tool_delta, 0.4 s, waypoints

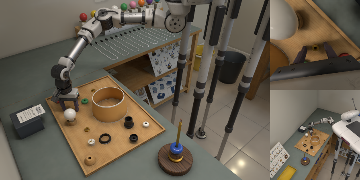R -354 741 804, 0 100 -1, -100 0 9, 59. Base. Camera 762, -2 61 79, 100 3 0

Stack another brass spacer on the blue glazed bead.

R500501501500501500479 B499500500
